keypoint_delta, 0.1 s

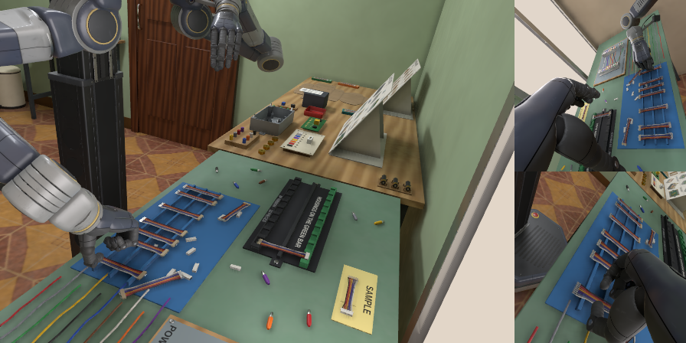R -219 464 527, 1 100 2, 36 -2 93, 8, tips 18 30 107, 18 64 107, 6 43 75, -10 40 66, -21 39 59. L -81 172 933, 1 97 -26, -6 26 96, 96, tips 15 12 123, 21 -106 124, 4 -106 125, -13 -107 122, -28 -104 102. Base. Camera 490, 5 44 90, 99 -12 0

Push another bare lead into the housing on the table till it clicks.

R492511504499499496503499504t500500500i499500500m500500501r499500500l500500500 L500500500500500500500500500
